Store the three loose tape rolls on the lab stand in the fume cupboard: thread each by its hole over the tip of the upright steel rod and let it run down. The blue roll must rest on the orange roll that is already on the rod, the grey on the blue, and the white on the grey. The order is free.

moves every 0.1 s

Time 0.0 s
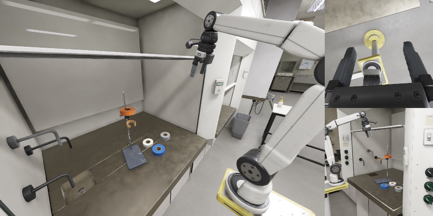C523 R540515390488595529576490565068

R500500500500500500478
R504501502499501501500
R511504506498503503500
R520511512496504506500
R528518517495504510500
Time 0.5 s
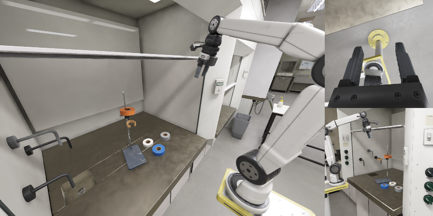C523 R546518393483595525579498562046

R527528522495503514500
R520537524497500517500
R509544524500496518500
R499547523503494518500
R489549521505493516500
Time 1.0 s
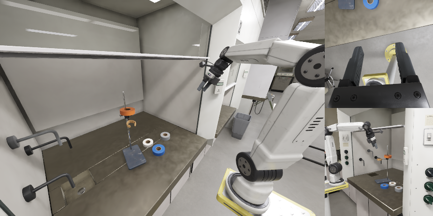C523 R552540406453586522572523565046

R483549518507493515500
R478548515508494513500
R475547512508495511500
R472547510508496509500
R471547508508497508500
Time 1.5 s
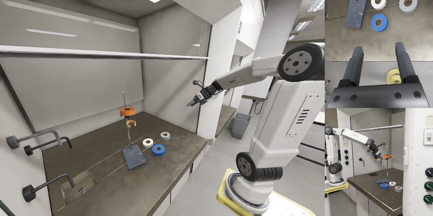C523 R539565413434570527560527575046

R470546508509498506500
R470545509509499504500
R469545509508500502500
R469545510508500499500
R470545510507501497500
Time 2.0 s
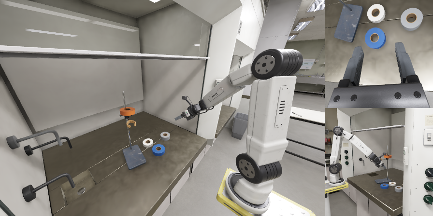C523 R522590418431563536558517579046

R471545510506501496500
R472547509505501495500
R473548507504501493500
R475550505502500493500
R478551503502500494500
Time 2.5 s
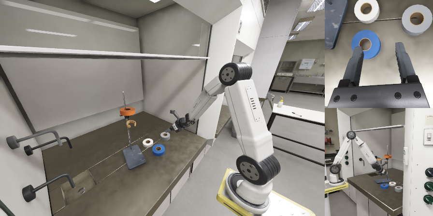C523 R509613421438567541560507579046

R483551502502500494500
R488549500501500495500
R493541500501500497500
R498529500501500498500
R501516501
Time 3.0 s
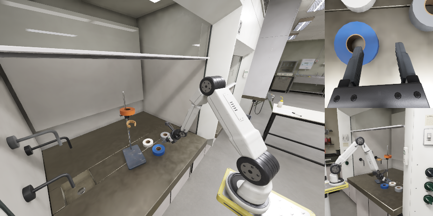C523 R504637421444571543561500580046

R501506500
hold
hold
R499500499
R495502496
R491505493
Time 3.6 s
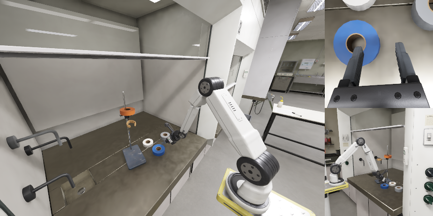C523 R503638420444571543561500580046

R486513495
R484520500
R487519503
R492515504
R496512503
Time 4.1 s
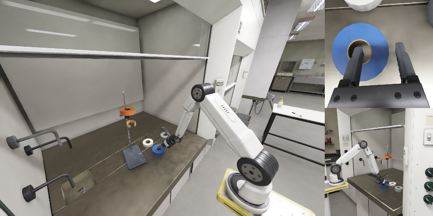C523 R496647421444571543561500579046

R497510502
R499506501
hold
hold
R500500500500501500460
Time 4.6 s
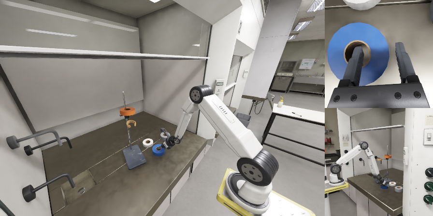C523 R496649421444571543561500579044

R500500500500501500460
R500500500500500500467
hold
hold
hold
R499492500
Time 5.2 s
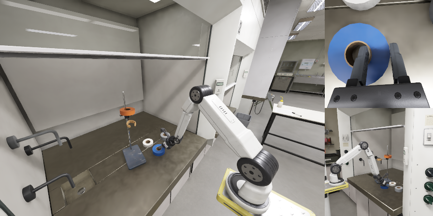C523 R496649421444571543561500579031

R498483501500499501500
R496469503
R495458504501498503500
R493450507502496504500
R492447511503495505500
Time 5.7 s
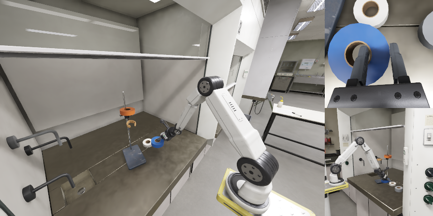C523 R493629423439567542557501582031

R490447515504493507500
R487449517505491509500
R483451518504488510500
R480452519503486509500
R478453519502485508500
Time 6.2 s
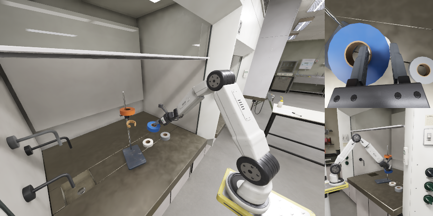C523 R485602433422554532539502592031

R478454519500485507500
R478455518499486505500
R479455518498488502500
R480454518498490499500
R481454519498492497500
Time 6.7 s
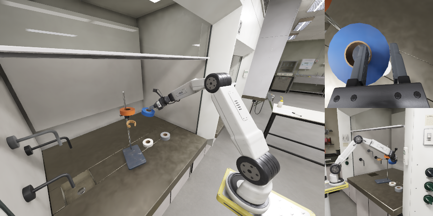C523 R474578443415551512517506598031

R482455519498494496500
R484455519499497495500
R486456517501500495500
R486456516502501495500
R486456511502502497500
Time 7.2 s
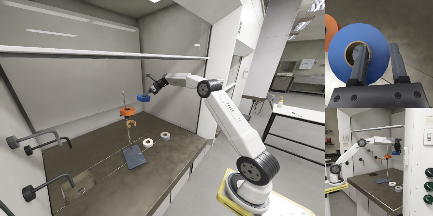C523 R466555452420559509514504599031

R485454504502503498500
R484454495503502499500
R482458486503500499500
R484466482502498500500
R488477483
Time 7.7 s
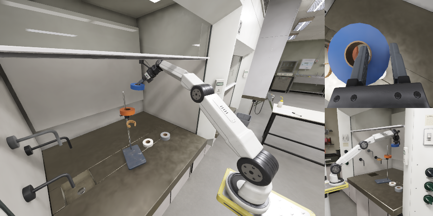C523 R457535447421561512515500599031

R493487488500498501500
hold
hold
hold
hold
R497500496499499500500
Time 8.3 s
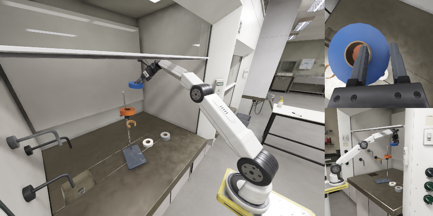C523 R456533444421560511513500599031

R493500491499498500500
R486500483500497500500
R482499477500496500500
R478500471500494500500
R476500469500493500500
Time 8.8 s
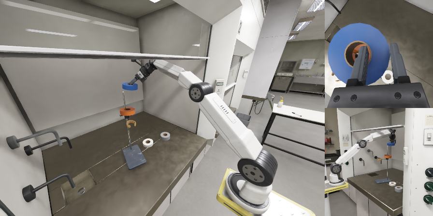C523 R447533433420560504506500600031

R479500473500494500500
R484500479500496500500
R489501486500497500500
R493502491
R497506496499499499500
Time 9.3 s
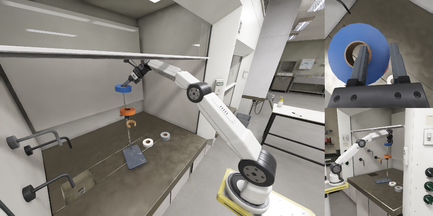C523 R440534425421561500500500600031

R498509499499500497500
R499513502500500496500
R499515502500500496500
R499519502500500495500
R499523501500500494500
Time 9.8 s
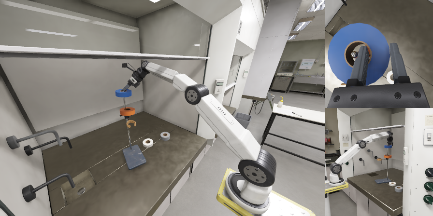C523 R440542425426567500499500600031

R500527500500500494500
R500530500500500495500
R500529500
R500527499
R500521499
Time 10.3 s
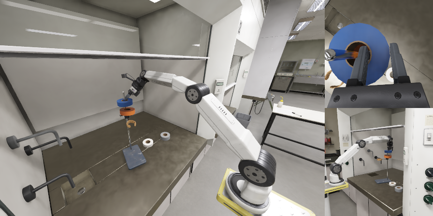C523 R439557425430571500499500600031

R500515500500500500510
hold
R501502501
hold
R500501500
hold
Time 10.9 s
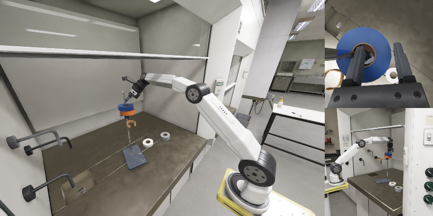C523 R439560425430571500499500600041

hold
R505496505500501500500
R511492512499502500500
R521492522498505502500
R530499529497506503500
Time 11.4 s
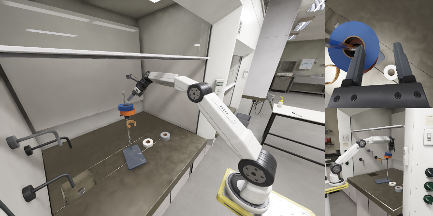C523 R446558432428570502504502600041

R537509531496507505500
R539520529495507507500
R538528526495508509500
R537533522496509510500
R537536518498511510500
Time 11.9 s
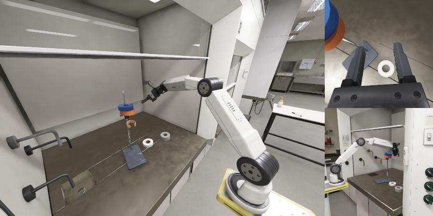C523 R466570445419558508518512598041

R536537515500514510500
R535538512502516508500
R536540509503517505500
R538541508503518502500
R538542507503518500500
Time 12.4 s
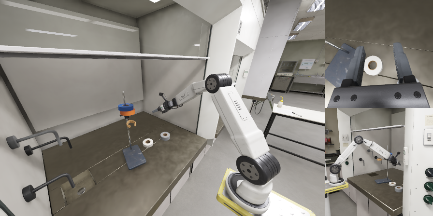C523 R486592451420549535545511588041

R539541507503517498500
R540541507502517496500
R539542507501515495500
R536543505501513494500
R533546504500512494500
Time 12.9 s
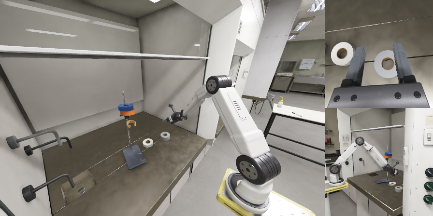C523 R506614454437554556568504573041

R528548503499510495500
R521549502500507496500
R515547500500505497500
R509536499500503498500
R504523500
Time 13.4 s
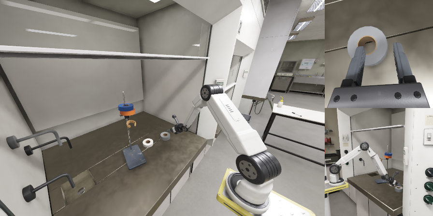C523 R515637455446557562576500565041

R501511500
R500504500
hold
hold
R497503503
R494506507
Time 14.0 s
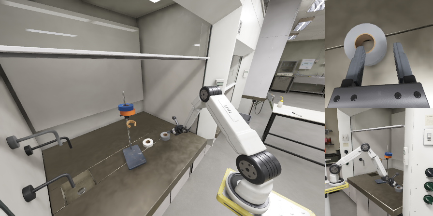C523 R514639455446557562576500565041

R492511510
R491514511
R492515509
R495512506
R497509504
